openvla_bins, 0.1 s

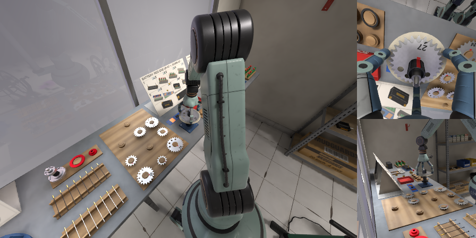R 71 -34 783, 0 67 74, -83 41 -37, 120, tips 0 -68 146, 59 34 147, -59 34 147. Base. Camera 673, 0 -67 -74

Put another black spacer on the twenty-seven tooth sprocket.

128 125 125 128 128 128 218 128 128 128 128 128 128 128 128 128 128 128 128
